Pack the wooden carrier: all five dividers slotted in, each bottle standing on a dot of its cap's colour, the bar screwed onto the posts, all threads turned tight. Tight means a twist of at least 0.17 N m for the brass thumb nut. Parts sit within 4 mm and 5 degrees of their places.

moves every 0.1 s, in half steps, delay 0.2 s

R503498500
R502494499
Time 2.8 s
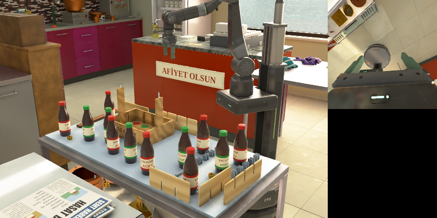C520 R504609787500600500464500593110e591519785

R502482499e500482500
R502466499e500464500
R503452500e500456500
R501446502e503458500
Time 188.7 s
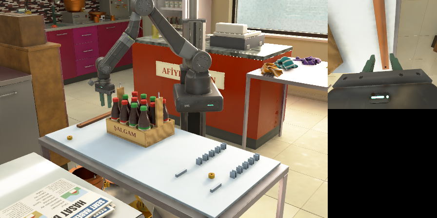C520 R416664715501600500420500560043e471528716

R502504501
hold
hold
hold
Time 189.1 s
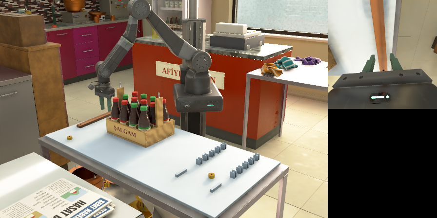C520 R416668717501600500419500559043e467532716

hold
R501500498
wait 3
R501514498
R502530497499500502500
R502536497
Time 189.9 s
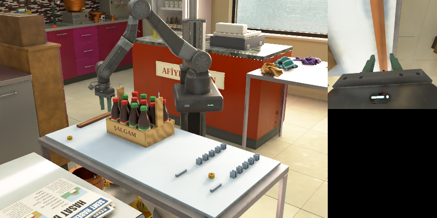C520 R416668716500600500420500559043e467532715

R503532500
R502518501
R502504501
hold
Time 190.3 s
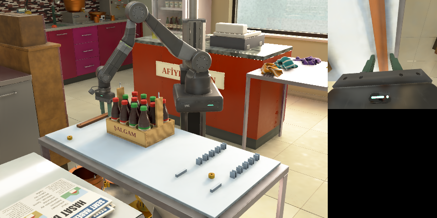C520 R416675716500600500420500559043e463536714

hold
R501500498500500500460
R501500498500500500460
R502498501502500501460
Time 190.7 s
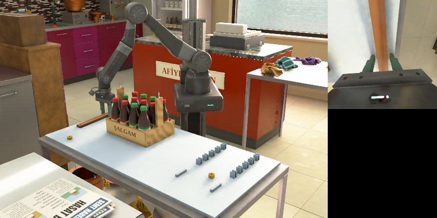C520 R416676716500600500420500559043e463537714

R502498501
R503498500500500500471
hold
R500496500
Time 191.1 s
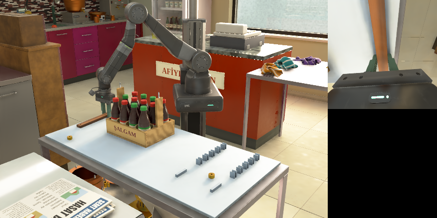C520 R416676716500600500420500559029e463537714

R500480500
R503460500
R506434495500496500500
R511414488500490500500
R518402479500482500500
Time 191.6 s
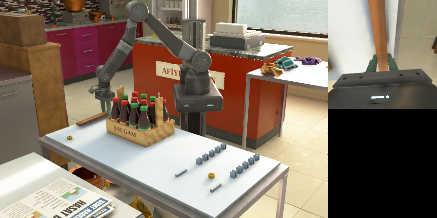C520 R416672716500600500420500559029e465534714

R524400470500476500500
R530402465500472500500
R531406463500468500500
R531406461498468499500
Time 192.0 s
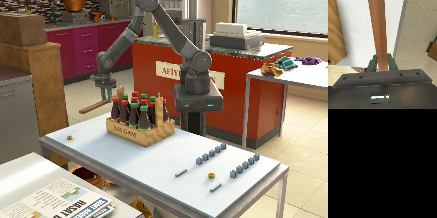C520 R419651712500600500413499549029e479521716

R531406461498468499500
R533404462500468500500
R534406460500468500500
R532412459500466500500
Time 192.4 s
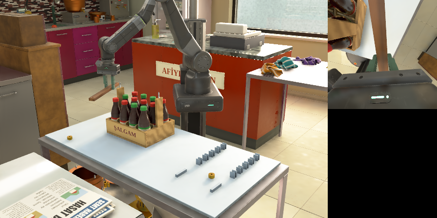C520 R426631703500600500403500526029e494511717

R532422459498466499500
R535440459498466499500
R536460457500464500500
R537478455500464500500
